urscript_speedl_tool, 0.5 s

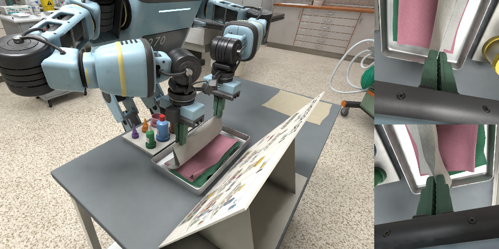R -8 368 494, -1 100 -1, 78 0 -62, 2. L 113 365 641, 0 100 0, -78 0 63, 2. Base. Camera 472, 1 54 84, 100 -3 0

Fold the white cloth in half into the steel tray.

speedl(in_tool([0.001, 0.035, 0.041, 0.00, 0.00, 0.00]), a=5) # right
rq_move(254) # right
speedl(in_tool([-0.001, -0.036, 0.043, 0.00, 0.00, 0.00]), a=5) # left
rq_move(252) # left
set_base([0.000, 0.000, 0.000])
